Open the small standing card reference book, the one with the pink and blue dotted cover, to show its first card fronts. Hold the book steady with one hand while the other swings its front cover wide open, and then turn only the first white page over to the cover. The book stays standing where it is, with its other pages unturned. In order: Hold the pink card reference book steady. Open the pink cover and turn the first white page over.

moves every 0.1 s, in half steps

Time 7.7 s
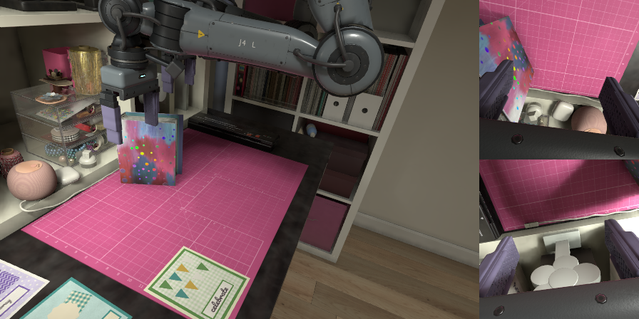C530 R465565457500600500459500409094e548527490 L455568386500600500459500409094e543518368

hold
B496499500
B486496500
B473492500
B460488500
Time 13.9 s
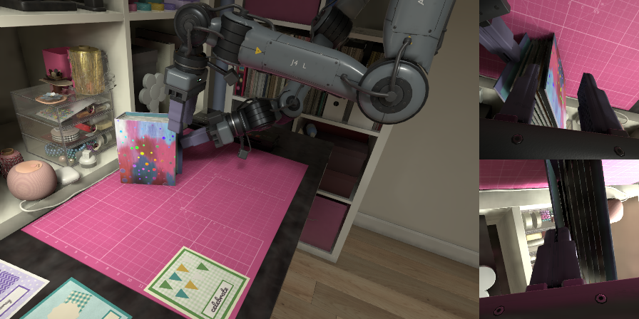C530 R473591423410541487515500401001e569517483 L475570404487599505469500405044e565527368

L494510501
L490522500497500500500
L488522499
L490516497
L495510491
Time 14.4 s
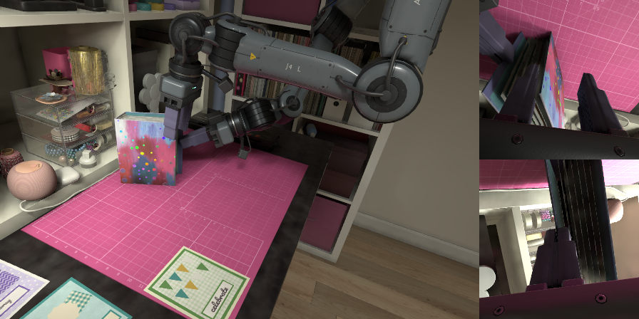C530 R473591423410541487515500401001e569517483 L472575404486599504469499405044e563527368

L499502482
L501500476
L500500474
L496500482
L491500493
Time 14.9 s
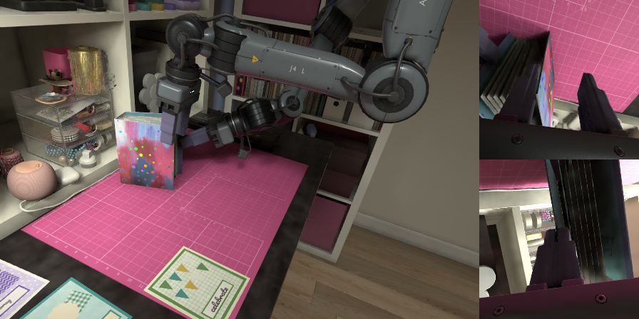C530 R473591423410541487515500401001e569517483 L472575398486599504469499405044e565527370

L483500502
L479500504
L482500491500502500500
L488500473500506500476
L488498460500514500500
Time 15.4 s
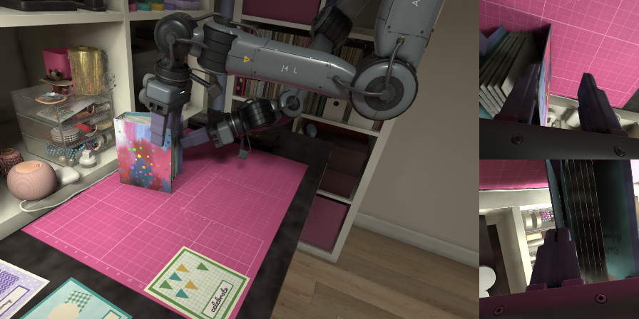C530 R473591423410541487515500401001e569517483 L467575395487599504466499406044e562527372

L483498454500520500500
L478500457500528500500
L475502460500534500500
L471500465500536500500
L467498467500536500500
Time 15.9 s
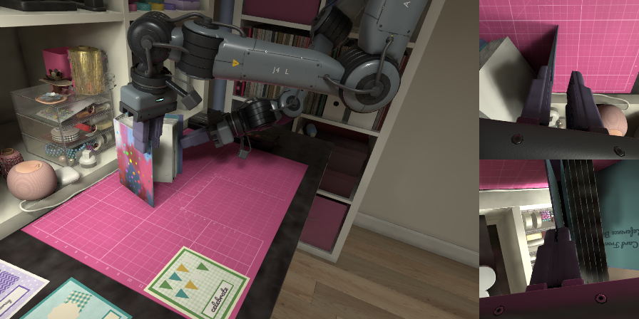C530 R473591423410541487515500401001e569517483 L460575384489599509440500420020e558527380

L465500470498536499500
L462500471497536500500
L457498471499536502500
L453498476498536503500
L452498480495536506500
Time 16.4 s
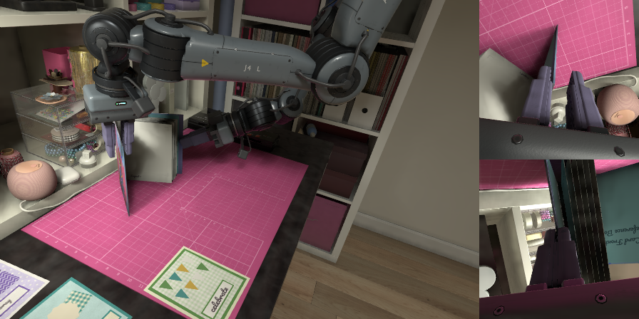C530 R473591423410541487515500401001e569517483 L449575376491599510416498446020e545525382

L451500482494534511500
L449500488495534514500
L448498492495534514500
L446498498495534514500
L446498501496532515500
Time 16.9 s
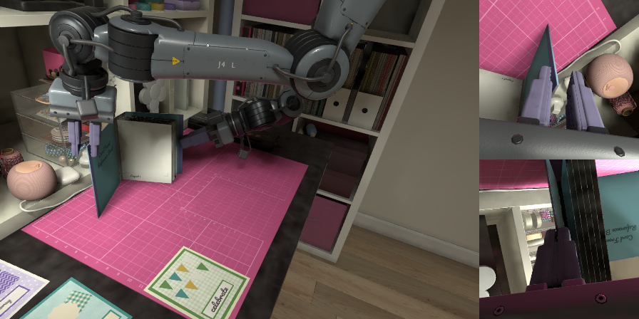C530 R473591423410541487515500401001e569517483 L434574374482598509404485477020e534523378

L447498507499532514500
L449498511499532514500
L455498513499530514500
L463498512501526511500
L470498512501520508500
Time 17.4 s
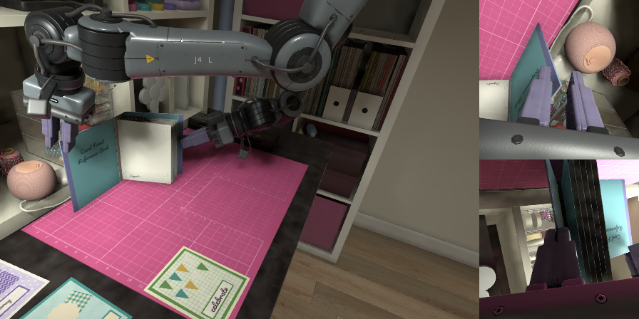C530 R473591423410541487515500401001e569517483 L422574377474595515404473504020e525520376

L477494510499514507500
L492478504
L507458501
L533454510502488497500
L557464521503478490510
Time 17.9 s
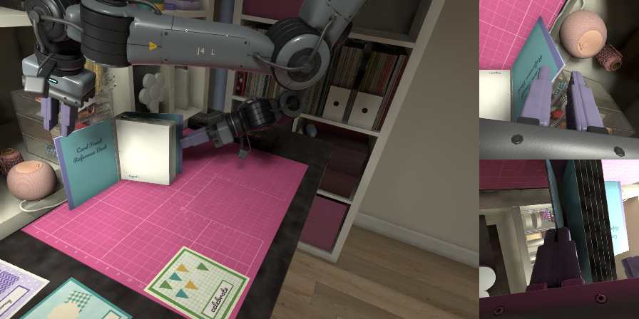C530 R472591423410541487515500401001e569517483 L424565379473595516404473502020e526520379

L572480531504470488500
L578490533504466488500
L580498537504466485500
L577500537504464485500
L576502536503464487500
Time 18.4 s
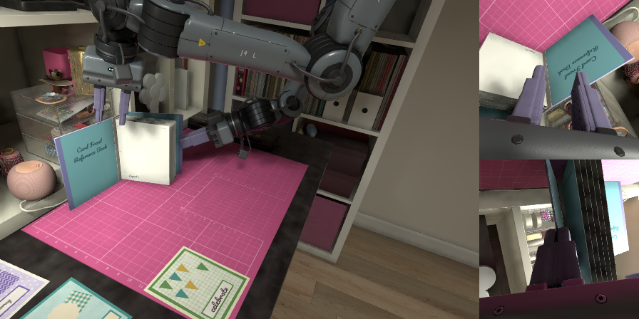C530 R473591423410541487515500401001e569517483 L445563389480597511406485470030e543525385

L577504537504466485500
L575506538505466486500
L572508538504468488500
L565512533503472487500
L555512527503474490500
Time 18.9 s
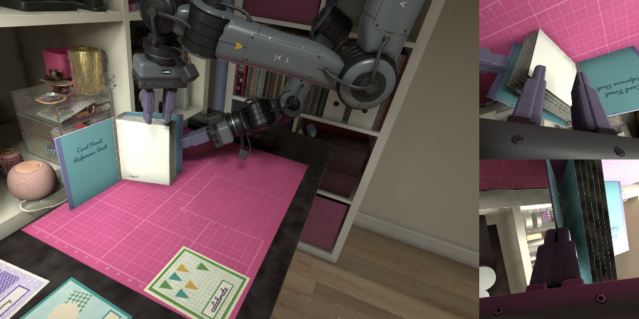C530 R473591423410541487515500401001e569517483 L465565399489599510418496443030e558526384

L541514522503480492500
L531518516502486494500
L515512509
hold
hold
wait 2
